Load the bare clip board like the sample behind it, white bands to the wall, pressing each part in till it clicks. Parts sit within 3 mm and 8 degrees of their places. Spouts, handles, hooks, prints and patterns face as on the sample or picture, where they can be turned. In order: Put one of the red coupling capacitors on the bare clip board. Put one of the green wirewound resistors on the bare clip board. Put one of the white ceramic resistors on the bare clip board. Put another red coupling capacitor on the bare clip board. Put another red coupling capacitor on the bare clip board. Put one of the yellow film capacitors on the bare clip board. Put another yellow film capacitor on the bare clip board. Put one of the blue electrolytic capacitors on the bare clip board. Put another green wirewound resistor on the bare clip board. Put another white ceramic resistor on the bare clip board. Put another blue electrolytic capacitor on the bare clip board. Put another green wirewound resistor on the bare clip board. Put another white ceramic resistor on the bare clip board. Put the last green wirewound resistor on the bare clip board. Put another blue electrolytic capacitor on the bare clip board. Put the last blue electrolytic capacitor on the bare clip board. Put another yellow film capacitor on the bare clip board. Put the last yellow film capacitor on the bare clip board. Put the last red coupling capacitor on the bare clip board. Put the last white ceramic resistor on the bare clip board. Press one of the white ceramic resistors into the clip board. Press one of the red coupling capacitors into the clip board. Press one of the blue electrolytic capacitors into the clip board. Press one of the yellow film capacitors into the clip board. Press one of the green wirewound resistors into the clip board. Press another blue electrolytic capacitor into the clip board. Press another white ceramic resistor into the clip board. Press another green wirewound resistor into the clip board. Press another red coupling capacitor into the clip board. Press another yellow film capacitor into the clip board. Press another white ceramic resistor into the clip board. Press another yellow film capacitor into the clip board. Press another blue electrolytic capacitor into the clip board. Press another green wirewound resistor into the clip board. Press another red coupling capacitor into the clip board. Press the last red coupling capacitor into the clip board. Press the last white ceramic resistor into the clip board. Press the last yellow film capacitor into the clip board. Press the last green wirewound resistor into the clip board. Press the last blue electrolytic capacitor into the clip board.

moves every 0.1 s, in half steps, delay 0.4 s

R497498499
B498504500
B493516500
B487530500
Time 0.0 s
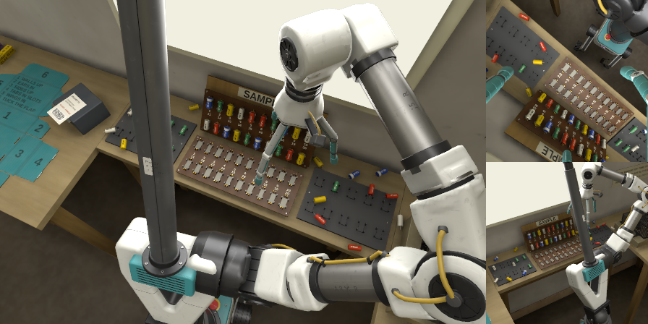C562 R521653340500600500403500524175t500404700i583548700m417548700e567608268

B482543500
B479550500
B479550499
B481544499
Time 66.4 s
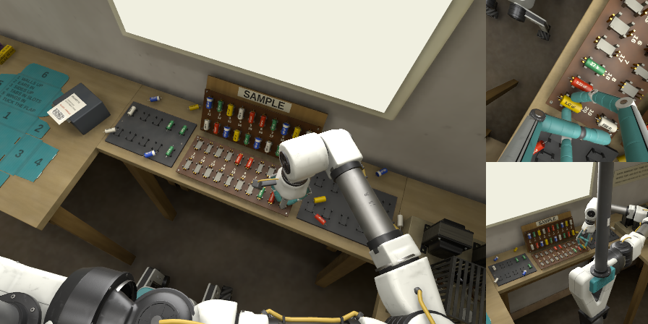C562 R523712333497600505537496593044t500553654i514507699m485507699e562640248

Ri497499501
Ri499500500m502499500
Ri501501500
hold
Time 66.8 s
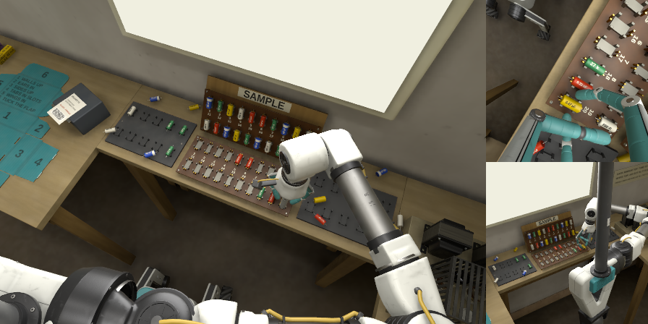C562 R523712333497600505537496593052t500553654i519510699m480511699e562640248

hold
R497488499
R499478498500502500500
R508466503497512497500
R518462507491526495500
R535464515485548491500
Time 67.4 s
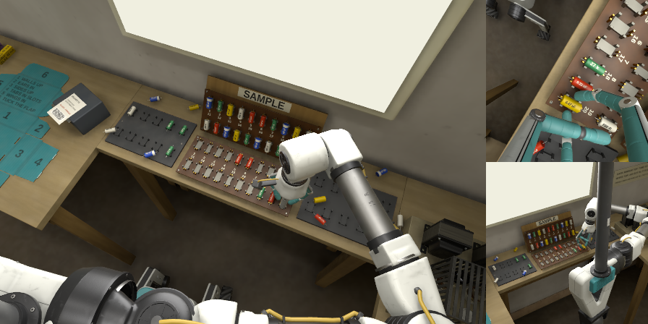C562 R523712333497600505537496593049t500553654i517510700m483510700e562640248

R550470519480566485500
R561480523478580479500
R566488525478588475500e495500577
R567498527479590472500e494500570
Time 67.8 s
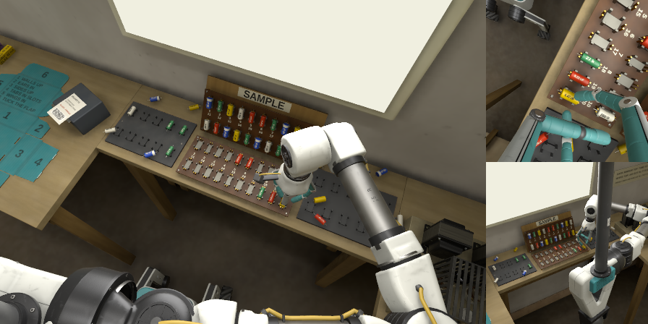C562 R525707333499600503544498590049t500553654i517510700m483510700e562639250

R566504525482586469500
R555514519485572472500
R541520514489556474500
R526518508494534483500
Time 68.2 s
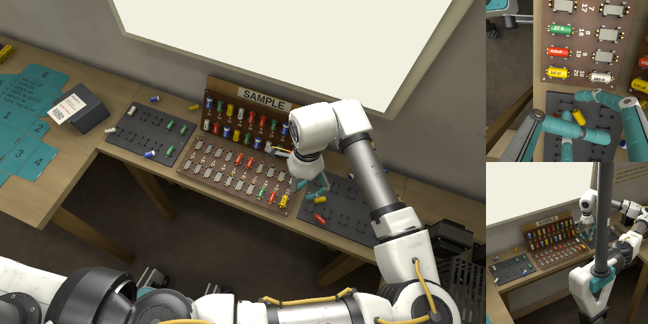C562 R536705336507599489578501563049t500553654i517510700m483510700e562640260

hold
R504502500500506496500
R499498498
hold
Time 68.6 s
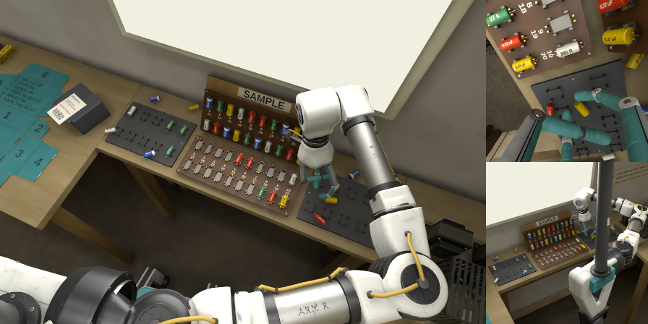C562 R545707339515596476596492528049t500553654i517510700m483510700e561640270

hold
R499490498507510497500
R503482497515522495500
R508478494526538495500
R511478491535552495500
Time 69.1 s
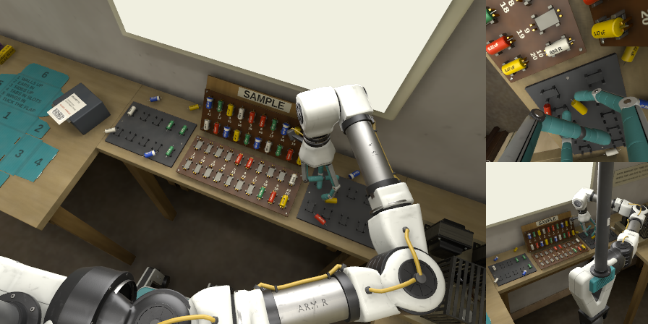C562 R547708339516596475597490524049t500553654i517510700m483510700e560641272

R513482490542564496500
R513486490547570497500
R515488489548574500500
R516490491548574505500
